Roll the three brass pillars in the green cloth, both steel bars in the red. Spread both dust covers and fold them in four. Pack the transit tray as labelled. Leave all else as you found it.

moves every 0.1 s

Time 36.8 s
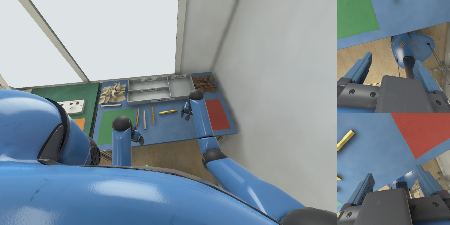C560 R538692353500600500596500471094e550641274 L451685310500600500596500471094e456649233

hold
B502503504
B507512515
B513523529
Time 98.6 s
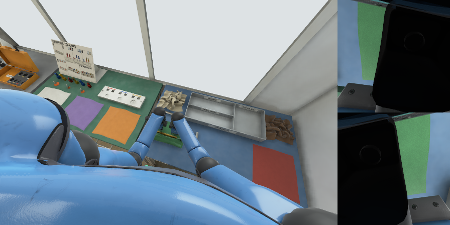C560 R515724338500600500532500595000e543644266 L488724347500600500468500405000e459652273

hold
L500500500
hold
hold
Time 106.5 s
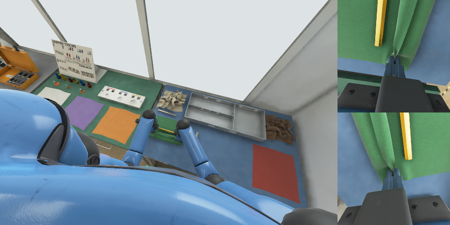C560 R522720325500600500532500595002e550651250 L474720340500600500469500405002e455653262

R502496506 L503496507
R502498507 L503498508
R503499507 L502499508
R503500508 L502499508
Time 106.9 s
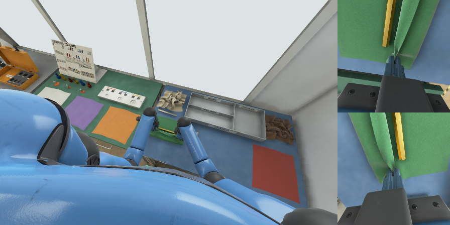C560 R523719328500600500532500595002e549650252 L475719344500600500469500405002e456653266

R503500508 L503500508
R503500508 L503500508
R503500508 L503499508
R503499508 L503499508
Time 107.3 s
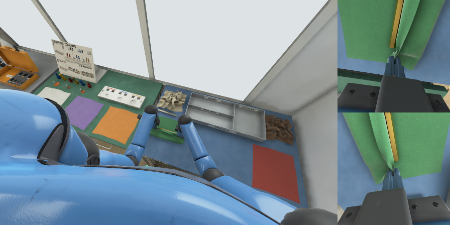C560 R524720331500600500532500595002e549649256 L476719347500600500469500405002e457653270

R503499509 L503500508
R502500508 L503500509
R502500508 L503500508
R503499508 L502500508
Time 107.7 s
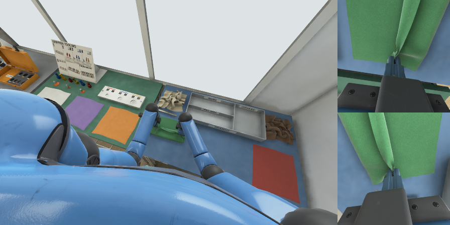C560 R525720335500600500532500595002e548648259 L477719351500600500469500405002e458652273

R503500508 L502499508
R503500508 L503499508
R503499508 L503500508
R502499507 L502500507
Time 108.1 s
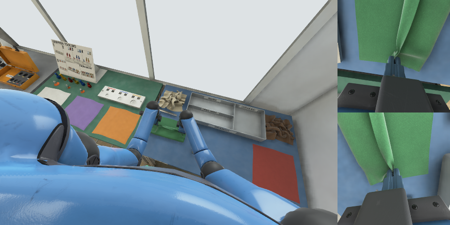C560 R527719339500600500532500595002e548647262 L478719355500600500469500405002e459652277

R501500505 L502499505
R501500503 L501500503
hold
hold
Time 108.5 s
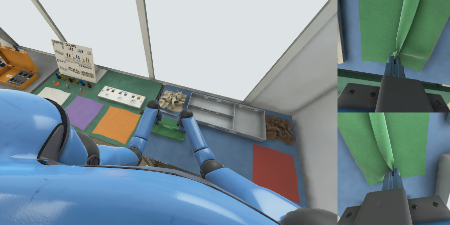C560 R527720340500600500532500595002e548646264 L479719356500600500469500405002e459651279

R500500500 L500499500
hold
hold
hold
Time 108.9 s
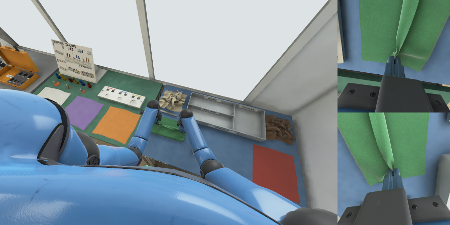C560 R527720340500600500532500595002e548646264 L479719356500600500469500405002e459651279

hold
hold
hold
L501500501
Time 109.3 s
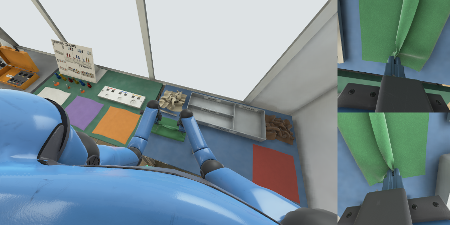C560 R527720340500600500532500595002e548646264 L479719356500600500469500405002e459651279

R501500501
R501500502 L501499502
R501499503 L501499504
R501499504 L502500505
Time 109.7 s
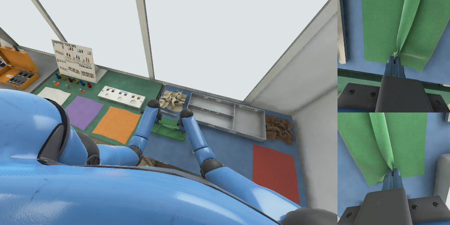C560 R527720341500600500532500595002e548646265 L479719357500600500469500405002e459651280

R502500505 L502500505
R502500506 L502500505
R502500506 L502500506
R502500505 L502500506
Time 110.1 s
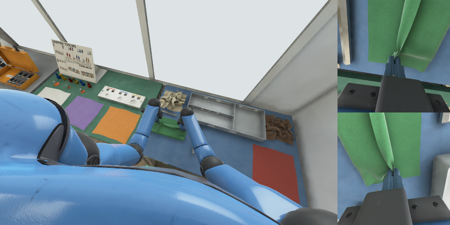C560 R528720343500600500532500595002e548644267 L480719360500600500469500405002e460650283

R502499505 L502500506
R502499505 L502499506
R501500505 L502499506
R501500505 L502500506
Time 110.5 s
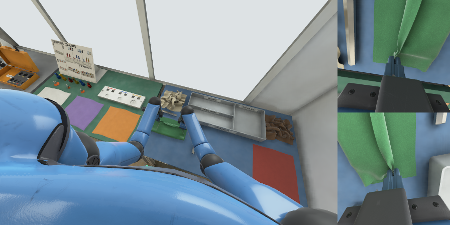C560 R529720346500600500532500595002e548643270 L481719363500600500469500405002e461650286

R502500505 L502500506
R502500505 L502500505
R501499505 L502500505
R501499504 L501499505
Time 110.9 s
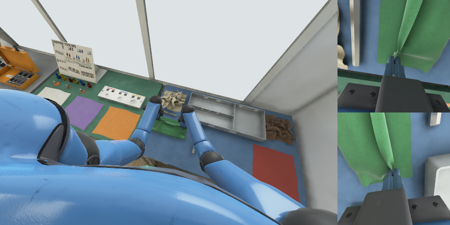C560 R530720348500600500532500595002e547642272 L482719365500600500469500405002e462649288

R502500503 L501499504
R501500502 L501500502
R500500501 L501500501
hold
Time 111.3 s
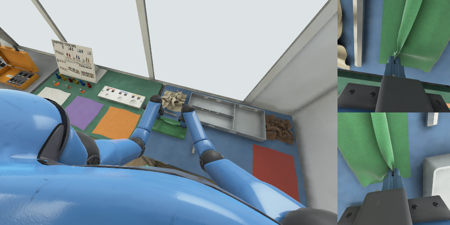C560 R530720349500600500532500595002e547641273 L482720366500600500469500405002e462648289

hold
hold
hold
hold
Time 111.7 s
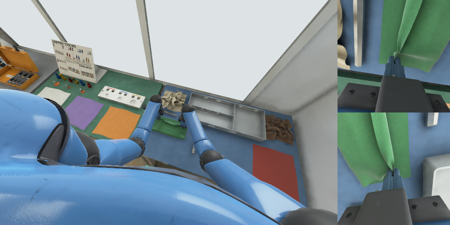C560 R530720349500600500532500595002e547641273 L482719366500600500469500405002e462648289

L500499500
hold
hold
hold
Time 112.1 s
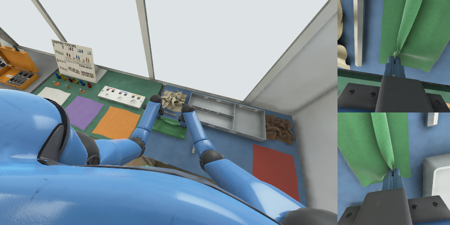C560 R530720349500600500532500595002e547641273 L482719366500600500469500405002e462648289

hold
hold
hold
R500498499 L499498498
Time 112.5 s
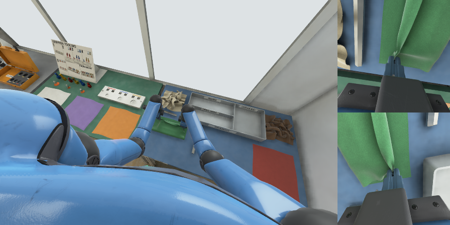C560 R530720349500600500532500595002e547641273 L482719366500600500469500405002e462648289

R500496498 L499496497
R499493495 L498493494
R498490493 L497490491
R497488491 L496488489
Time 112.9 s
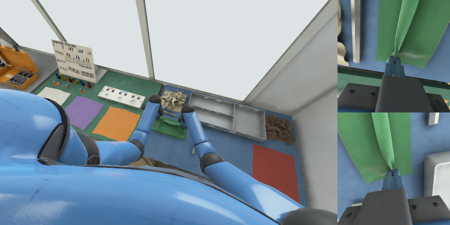C560 R529716346500600500532500595002e548643270 L481716363500600501469500405002e461649286

R496486491 L496486488
R496487488 L496487486
R495488486 L495489484
R494490482 L494491482
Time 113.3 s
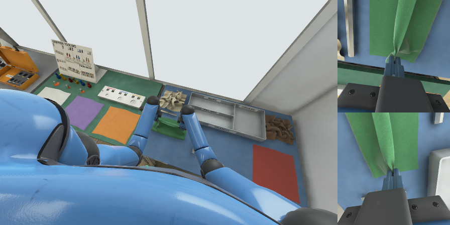C560 R527711341500600500532500595002e548646264 L479710357500600501469500405002e459651280

R494491480 L493491480
R493493479 L493492479
R493494479 L493494478
R493496479 L493496478
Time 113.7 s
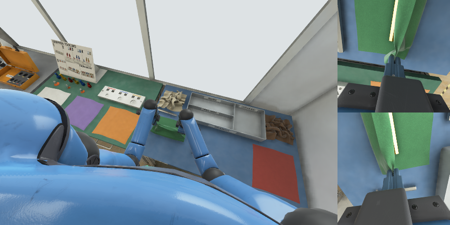C559 R524708332500600500532500595002e549649256 L476707347500600501469500405002e457653271

R493498479 L493498479
R493501479 L493502479
R492505479 L493505479
R493508479 L493507479
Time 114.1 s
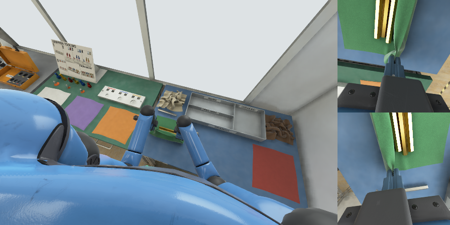C560 R521709322500600500532500595002e550651249 L473708338500600500469500405002e455653261

R493509479 L493509480
R493509480 L493510480
R493509481 L494509480
R494509483 L494509482
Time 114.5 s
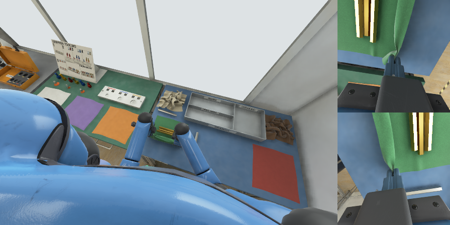C559 R518713314500600500532500595002e552652242 L470713329500600500469500405002e452653252

R495510484 L495510484
R496510486 L496511487
R496511488 L496511489
R496511490 L496510489
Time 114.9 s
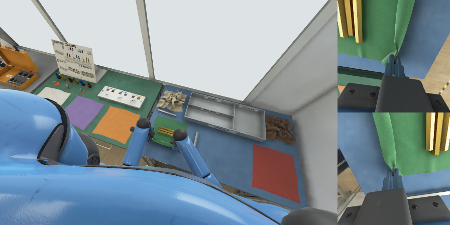C559 R516718308500600500532500595002e553653237 L468717324500600500469500405002e451652246

R497510490 L497510490
R497509491 L497509491
R498507492 L497507492
R498505495 L498505495
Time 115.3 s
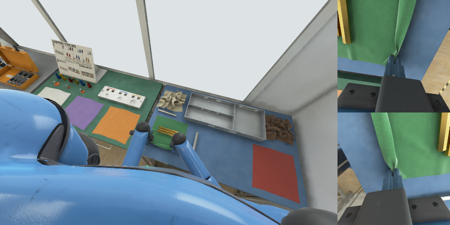C559 R515721304500600500532500595002e554653235 L467721320500600500469500405002e451652243

R499503497 L499503497
hold
hold
L500500500
hold
